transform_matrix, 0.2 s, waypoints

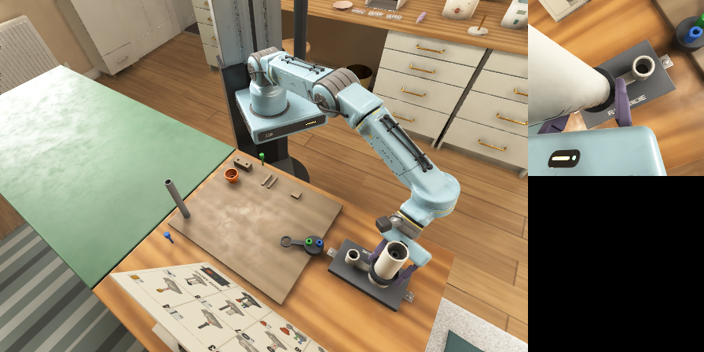R 798 10 65, 25 -73 -64, -95 -32 -1, 59. Camera 978 -269 701, -62 14 -77, 31 95 -8
matrix: 0.197 -0.949 0.247 0.798 -0.607 -0.316 -0.730 0.010 0.770 -0.006 -0.638 0.065; gripper: 0.059

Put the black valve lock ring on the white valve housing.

matrix: 0.196 -0.950 0.244 0.797 -0.610 -0.313 -0.728 0.009 0.768 -0.005 -0.640 0.062; gripper: 0.072
